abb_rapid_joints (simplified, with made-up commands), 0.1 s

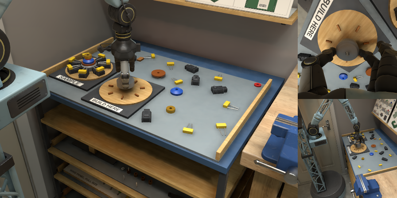R joints 8 36 -8 124 13 21 -59, 566 -140 81, 0 0 -100, 85 53 0, 65, tips 0 -46 176, 30 95 176, 0 42 178, -30 95 176. Torso joints 659. Camera -413 -760 718, 75 39 -54, 46 -89 0
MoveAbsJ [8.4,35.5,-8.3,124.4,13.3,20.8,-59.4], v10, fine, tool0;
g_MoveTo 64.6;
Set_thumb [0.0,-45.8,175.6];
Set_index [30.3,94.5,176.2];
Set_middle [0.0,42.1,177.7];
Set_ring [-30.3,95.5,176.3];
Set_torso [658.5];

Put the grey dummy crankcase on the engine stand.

MoveAbsJ [9.3,37.6,-7.2,124.4,13.7,18.5,-59.8], v150, fine, tool0;
g_MoveTo 49.7;
Set_thumb [0.0,-29.6,172.8];
Set_index [30.3,95.0,176.2];
Set_middle [0.0,19.1,172.8];
Set_ring [-30.3,95.1,176.5];
